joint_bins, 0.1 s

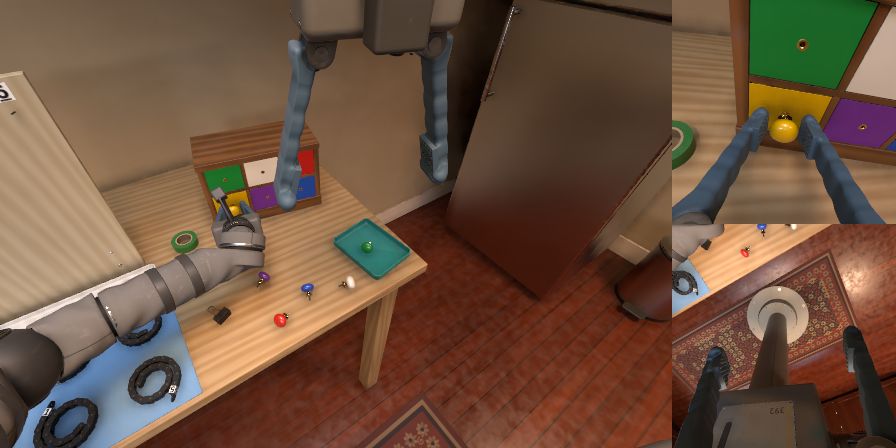R joints 127 33 -81 114 -94 127 -139, 327 -94 1255, 0 0 -100, 5 -100 0, 124. L joints 57 19 -80 78 12 -78 -68, 761 98 871, 92 14 -37, 15 -99 1, 34. Camera 100 -18 1430, 70 -16 -70, -22 -98 0

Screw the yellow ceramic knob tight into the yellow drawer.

128 128 128 128 128 128 128 255 124 127 125 125 109 128 140 70
